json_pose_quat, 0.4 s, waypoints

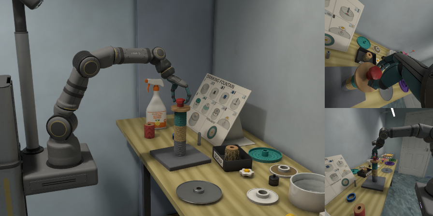R 559 -7 275, -1 0 -100, 79 -61 -1, 39, tips 14 13 105, 18 65 105, 3 64 105. Base. Camera -48 -1522 722, 31 91 -28, 94 -33 0
{"arm": {"position": [0.559, -0.007, 0.275], "rotation": [0.004, -0.899, -0.439, 0.003], "gripper": 0.039, "thumb": [0.014, 0.013, 0.105], "index": [0.018, 0.065, 0.105], "middle": [0.003, 0.064, 0.105]}, "base": [0.000, 0.000, 0.000]}

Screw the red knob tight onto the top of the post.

{"arm": {"position": [0.560, -0.006, 0.275], "rotation": [0.001, -0.586, -0.810, 0.003], "gripper": 0.046, "thumb": [0.013, 0.009, 0.105], "index": [0.018, 0.069, 0.105], "middle": [0.003, 0.068, 0.105]}}
